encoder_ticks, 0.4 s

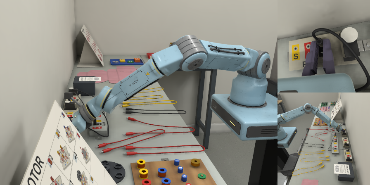R joints -32 74 -38 69 146 14 67, 842 153 43, 83 0 -56, -1 -100 -1, 11. Torso joints 529. Base. Camera 711 1104 511, -14 -93 -33, -99 14 2
1682,2889,1612,2830,3715,2206,2812,11,529,0,0,2048

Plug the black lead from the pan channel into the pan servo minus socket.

1681,2885,1617,2838,3710,2206,2811,26,529,0,0,2048
